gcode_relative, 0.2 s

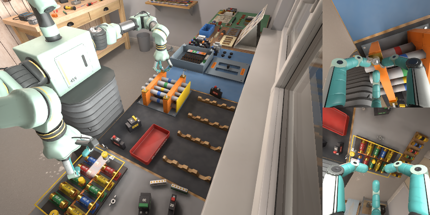R 451 -334 1011, 0 0 -100, -16 -99 0, 42, tips 0 -29 133, 25 14 132, -25 14 133. L 333 407 870, 0 -1 -100, 98 21 0, 27, tips 0 23 133, 18 -11 133, -18 -11 133. Base. Camera 814 -429 1492, -36 61 -70, 88 48 -4

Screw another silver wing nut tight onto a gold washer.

T1 G91 G1 X0.0 Y0.0 Z0.0 A0.0 B0.0 C0.0 S41.4
T2 G91 G1 X-3.0 Y3.1 Z-0.4 A0.0 B-0.1 C-19.2 S27.2
